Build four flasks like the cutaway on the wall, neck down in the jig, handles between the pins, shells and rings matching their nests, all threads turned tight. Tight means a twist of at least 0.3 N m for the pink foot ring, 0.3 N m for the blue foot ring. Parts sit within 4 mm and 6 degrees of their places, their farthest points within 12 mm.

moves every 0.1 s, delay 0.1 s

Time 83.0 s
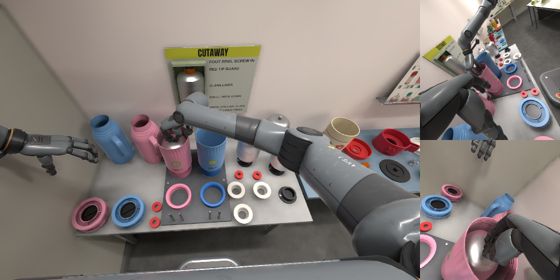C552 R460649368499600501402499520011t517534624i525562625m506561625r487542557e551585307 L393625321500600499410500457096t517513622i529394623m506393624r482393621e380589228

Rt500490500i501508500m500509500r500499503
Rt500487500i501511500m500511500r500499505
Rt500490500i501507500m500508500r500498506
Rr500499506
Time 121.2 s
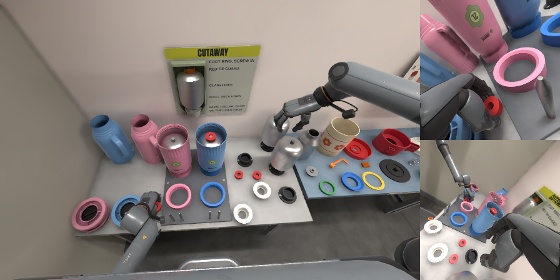C552 R569623359500600501401500515034t517521623i526572625m506572625r487540567e617554276 L437712316501600500505500400038t517482624i526427625m506427624r487459563e428622216

L499461500500510500500r500500497
L500453500500515500500t501487498m500506498
L500450500500517500500t501485498i499508499m500507498r500500497
L500449500499517499500t501485497r500499497
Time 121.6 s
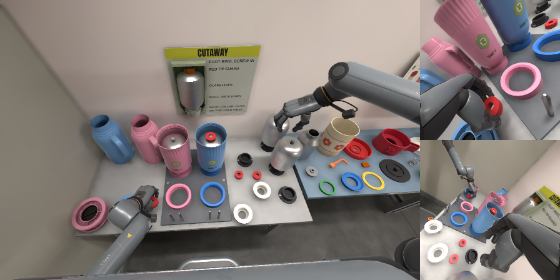C552 R569623359500600501401500515034t517521623i526572625m506572625r487540567e618554276 L437694316500600500488500401038t517482624i526427625m506428624r487459560e414616213

L501448501499517499500
L502448504500517500500
L503448507500517500500i499508498r500499499e455462523
L505449510499518499500e458460529
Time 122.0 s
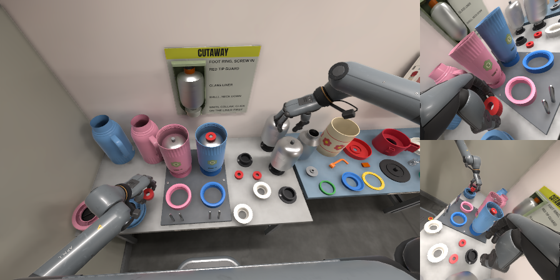C552 R569623359500600501401500515034t517521623i526572625m506572625r487540567e618554276 L438672317500600500463500407038t517482623i526427625m506428624r487458557e393603216

L506450514499518499500e466462533
L508453520500517500500e474466537
L511456527500517500500e482473542
L514461533500517500500
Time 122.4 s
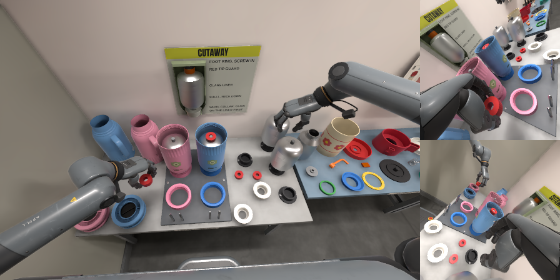C552 R569623359500600501401500515034t517522623i526572625m506572625r487540567e618554276 L441652323500600499440500420038t517482623i526427625m506428624r486458557e378587230

L516467537500517499500
L517474541500516499500
L519481544500516500500
L521485546500517500500
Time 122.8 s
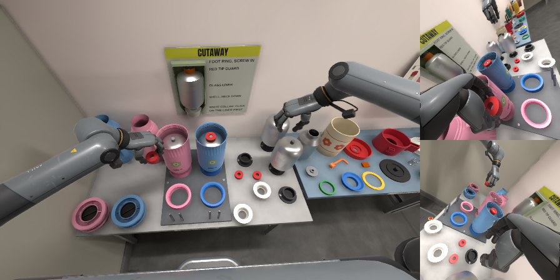C552 R569623359500600501401500515034t517522623i526572625m506572625r487540567e618554276 L448639340500600499422500438038t517482623i526427625m506428624r486458557e377582250

L522488547500517499500
L521492545500516499500
L519498541500515500500
L514504531501512500500
